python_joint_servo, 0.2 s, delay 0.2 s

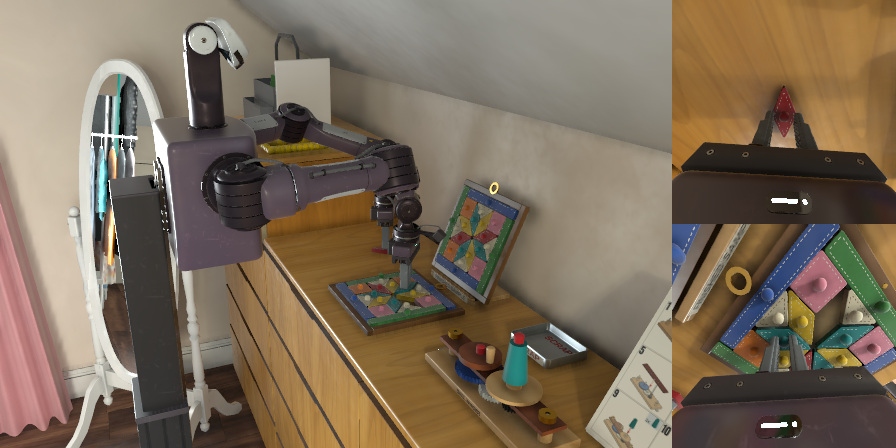R joints 94 0 -114 66 -69 13 20, 533 21 1069, 0 0 -100, -67 -75 0, 14. L joints 95 31 -121 58 -67 18 -88, 611 304 1062, 0 0 -100, -46 -89 0, 28. Torso joints 934. Base. Camera -130 -1228 1759, 33 88 -35, 93 -36 -2
right.servo_j([1.639, -0.003, -1.987, 1.151, -1.208, 0.223, 0.341])
right.gripper.move(0.014)
left.servo_j([1.650, 0.538, -2.117, 1.004, -1.162, 0.319, -1.536])
left.gripper.move(0.028)
torso.move(0.934)
base.move(0.000, 0.000, 0.000)

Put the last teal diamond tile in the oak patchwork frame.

right.servo_j([1.628, -0.006, -1.992, 1.145, -1.201, 0.217, 0.339])
right.gripper.move(0.000)
left.servo_j([1.638, 0.534, -2.117, 0.997, -1.151, 0.316, -1.535])
